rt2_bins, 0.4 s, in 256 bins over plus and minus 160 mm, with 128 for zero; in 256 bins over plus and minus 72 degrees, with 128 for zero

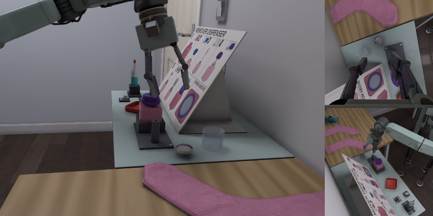R 631 -328 148, 13 -28 -95, -69 66 -29, 61. Camera 233 -787 293, 60 73 -31, 78 -62 4

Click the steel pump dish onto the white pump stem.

0 124 98 100 113 146 177 126
